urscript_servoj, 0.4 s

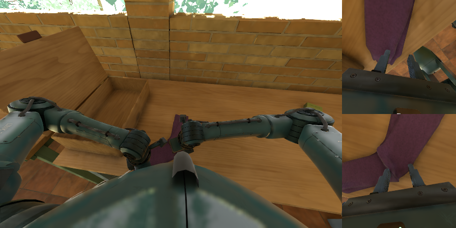R joints 70 24 -99 121 49 -82 76, 348 -16 34, 26 11 -96, 42 -91 1, 45. L joints 70 38 -103 138 61 -89 40, 242 124 35, 1 6 -100, -89 -46 -4, 44. Torso joints 394. Base. Head 5 48. Camera 108 7 520, 67 6 -74, 9 -100 0
servoj([1.2176, 0.4189, -1.7203, 2.1044, 0.8618, -1.4232, 1.3214]) # right
rq_move(152) # right
servoj([1.2226, 0.6680, -1.8003, 2.4039, 1.0620, -1.5513, 0.7000]) # left
rq_move(153) # left
set_torso([0.394])
set_base([0.000, 0.000, 0.0000])
set_head([0.0869, 0.8378])

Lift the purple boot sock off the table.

servoj([1.2462, 0.4268, -1.6863, 2.1318, 0.9071, -1.4544, 1.3175]) # right
servoj([1.2556, 0.6673, -1.7592, 2.4365, 1.1251, -1.5836, 0.7138]) # left
set_head([0.0842, 0.8363])
